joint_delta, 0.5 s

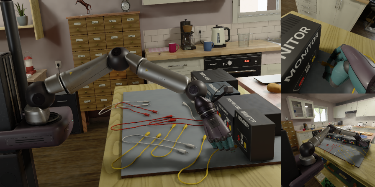R joints -8 71 -53 56 29 39 76, 755 -252 38, 40 8 -91, 0 -100 -9, 1, tips 18 34 106, 19 56 108, 7 45 62, -10 43 56, -22 42 51. Torso joints 706. Base. Camera 437 -1214 547, 2 96 -28, 100 -4 -8

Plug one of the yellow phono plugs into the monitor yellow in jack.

R507519486458497527538499t501506497i501494496m500500500r500500500l500500500 B500500500
